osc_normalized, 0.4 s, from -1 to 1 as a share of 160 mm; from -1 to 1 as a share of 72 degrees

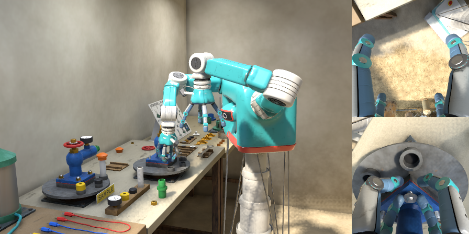R 416 33 97, 4 -13 -99, 91 -41 9, 33, tips 0 -23 123, 23 0 123, 0 23 123, -23 0 124. L 305 403 328, 0 0 -100, 0 -100 0, 126, tips 0 73 123, 73 0 123, 0 -73 123, -73 0 123. Base. Camera 481 1699 605, -6 -98 -19, -100 7 -2

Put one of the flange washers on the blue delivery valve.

[0.000, 0.000, 0.000, 0.000, 0.000, 0.000, 0.29, 0.000, -0.037, 0.000, 0.038, 0.000, 0.001, 0.000, 0.048, -0.001, -0.050, 0.000, 0.003, 0.000, 0.000, 0.000, 0.000, 0.000, 0.000, -1.00, 0.000, 0.000, 0.000, 0.000, 0.000, 0.000, 0.000, 0.000, 0.000, 0.000, 0.000, 0.000, 0.000, 0.000, 0.000]
